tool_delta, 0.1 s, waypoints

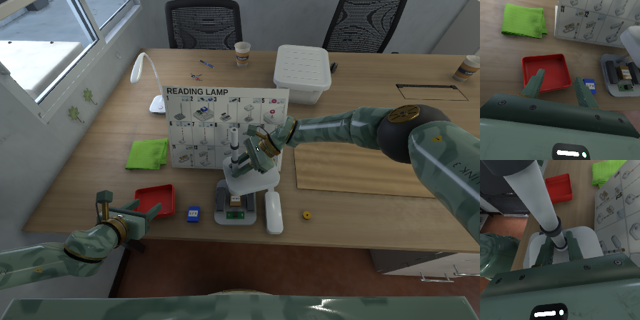R -17 555 367, -76 61 -20, -26 -1 97, 25. L -271 569 251, 15 64 75, 98 -1 -19, 59. Base. Head 0 54. Camera 680, 0 81 59, 100 0 0

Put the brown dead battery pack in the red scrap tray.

R500501500499500500475 L500528508501500500500 B500500500 E501500
